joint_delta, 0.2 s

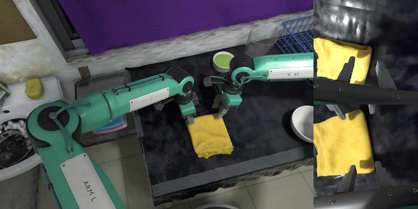R joints 89 35 -100 102 -82 69 -22, 553 -86 817, -10 23 -97, 99 -5 -12, 40. L joints 97 23 -111 95 107 -63 -27, 561 28 818, -12 -20 -97, 99 -6 -11, 45. Torso joints 539. Base. Camera 205 209 1536, 52 -9 -85, -25 -97 -6

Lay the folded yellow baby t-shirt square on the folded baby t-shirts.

R491499495497488492499496 L488495497495491507501495 B500500500
